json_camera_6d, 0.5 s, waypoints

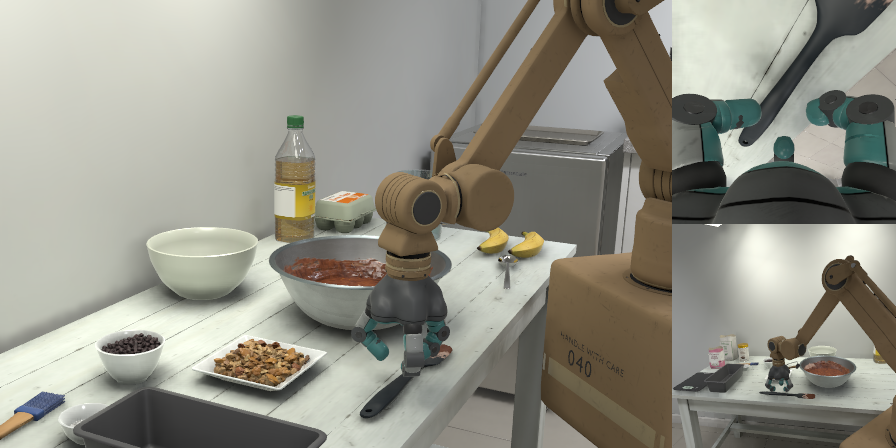R 93 183 1168, -2 97 25, 92 11 -39, 45, tips 0 -33 109, 29 17 109, -29 17 109. Camera 509, 2 -97 -25
{"arm": {"position": [0.093, 0.183, 1.168], "rotation": [0.403, -0.223, 0.888, 0.915, 0.115, -0.387], "gripper": 0.045, "thumb": [0.000, -0.033, 0.109], "index": [0.029, 0.017, 0.109], "middle": [-0.029, 0.017, 0.109]}}

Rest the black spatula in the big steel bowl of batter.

{"arm": {"position": [0.093, 0.190, 1.169], "rotation": [0.400, -0.220, 0.890, 0.916, 0.111, -0.384], "gripper": 0.046, "thumb": [0.000, -0.033, 0.110], "index": [0.029, 0.017, 0.109], "middle": [-0.029, 0.017, 0.109]}}
